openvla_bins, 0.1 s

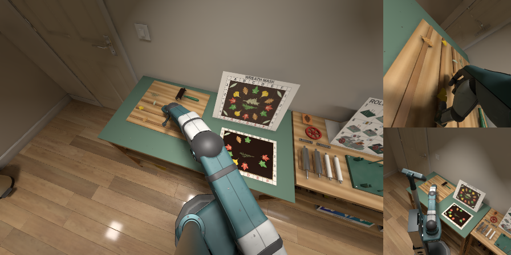R -145 -75 923, 15 39 91, -65 -66 38, 29, tips 16 17 107, 16 77 108, 6 43 74. Base. Head 58 60. Camera 788, 0 -50 -87

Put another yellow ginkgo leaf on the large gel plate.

128 129 130 128 128 128 57 128 130 128 129 126 128 128 128 128 128 128 128 128 128
